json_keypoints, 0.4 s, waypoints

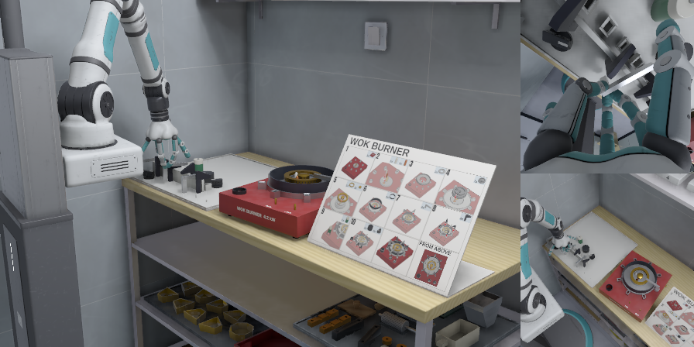R 403 285 80, 7 -1 -100, -3 -100 1, 5, tips 0 -11 146, 96 -31 142, 6 9 146, -6 8 147, -96 -31 142. Base. Camera -443 -1584 626, 53 80 -28, 84 -55 -1
{"arm": {"points": [394.4, 287.1, 199.8, 403.0, 297.7, 79.9, 402.3, 273.2, 80.2], "thumb": [0.0, -10.6, 146.1], "index": [96.4, -31.5, 141.6], "middle": [6.2, 8.9, 146.1], "ring": [-5.6, 7.6, 146.8], "little": [-96.0, -31.3, 141.9]}, "base": [0.0, 0.0, 0.000]}

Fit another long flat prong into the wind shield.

{"arm": {"points": [396.3, 272.3, 293.6, 404.7, 280.7, 173.7, 404.4, 260.7, 174.0], "thumb": [0.0, 7.9, 133.8], "index": [91.4, -29.5, 144.6], "middle": [-2.9, -5.0, 135.4], "ring": [5.2, -6.6, 134.7], "little": [-89.6, -29.4, 145.0]}, "base": [-0.1, 0.0, 0.000]}
